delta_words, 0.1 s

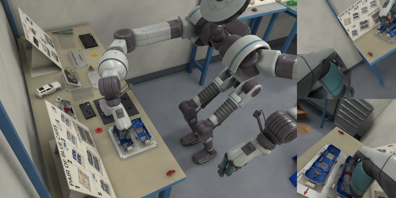R -71 955 736, -4 99 11, 42 11 -90, 0, tips 25 44 134, 27 71 136, 9 55 83. L 357 824 479, 0 100 0, 90 0 43, 40, tips 21 -16 153, 21 -99 155, 9 -54 92. Base. Camera 998, 4 70 71, 100 -5 0

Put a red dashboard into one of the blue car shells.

R down 6 tipaway 0t500503498i500497499m500500500 L right 0 open 1t500500500i500499500m500500500 B500500500
